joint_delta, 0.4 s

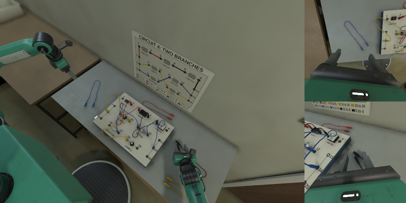R joints 59 76 -86 116 53 -17 -160, 571 -309 64, 65 49 -59, 61 -80 0, 45. L joints 75 83 -60 122 -88 95 -156, 467 423 255, 17 -5 -98, -25 -97 0, 90. Torso joints 597. Base. Camera 262 -276 898, 45 28 -84, 61 -79 6

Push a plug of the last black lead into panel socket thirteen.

R554495431482596535397471 L500500500500500500500500 B500500500
